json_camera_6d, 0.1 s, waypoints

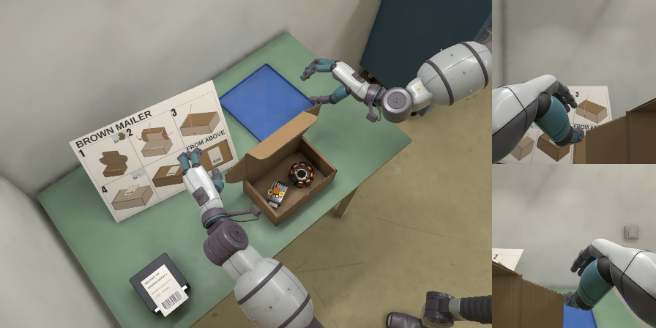R 194 -228 1280, -77 15 62, -33 -93 -19, 50, tips 21 23 153, 30 93 155, 6 93 155. L -109 0 1166, 1 -44 90, 68 66 32, 50, tips 22 -23 153, 30 -93 155, 6 -93 154. Base. Camera 1245, -1 -45 -90
{"right": {"position": [0.194, -0.228, 1.280], "rotation": [-0.544, 0.348, -0.764, -0.326, -0.926, -0.190], "gripper": 0.050, "thumb": [0.021, 0.023, 0.153], "index": [0.030, 0.093, 0.155], "middle": [0.006, 0.093, 0.155]}, "left": {"position": [-0.109, 0.000, 1.166], "rotation": [0.734, -0.608, -0.302, 0.679, 0.661, 0.319], "gripper": 0.050, "thumb": [0.022, -0.023, 0.153], "index": [0.030, -0.093, 0.155], "middle": [0.006, -0.093, 0.154]}, "base": [0.000, 0.000, 0.000]}

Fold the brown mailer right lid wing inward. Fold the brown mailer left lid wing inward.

{"right": {"position": [0.214, -0.202, 1.267], "rotation": [-0.542, 0.347, -0.765, -0.326, -0.926, -0.189], "gripper": 0.051, "thumb": [0.021, 0.022, 0.153], "index": [0.030, 0.093, 0.155], "middle": [0.006, 0.094, 0.155]}, "left": {"position": [-0.079, 0.018, 1.157], "rotation": [0.735, -0.607, -0.303, 0.678, 0.662, 0.320], "gripper": 0.050, "thumb": [0.022, -0.022, 0.153], "index": [0.030, -0.093, 0.155], "middle": [0.006, -0.093, 0.154]}, "base": [0.000, 0.000, 0.000]}
